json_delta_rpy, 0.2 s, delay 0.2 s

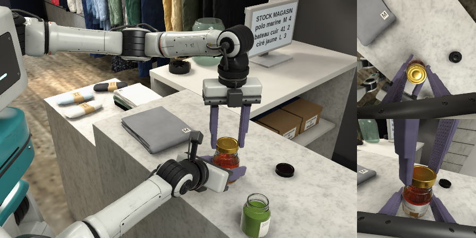R 589 226 28, 49 76 -43, 84 -54 0, 68. L 579 211 113, 0 0 -100, 99 16 0, 58. Camera 524 -512 594, -8 86 -50, 100 9 0

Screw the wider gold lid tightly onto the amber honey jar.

{"right": {"position": {"x": 0.0, "y": -0.1, "z": 0.0}, "grip": 0.45}, "left": {"position": {"x": 0.2, "y": 0.1, "z": -3.1}, "grip": 0.37}}
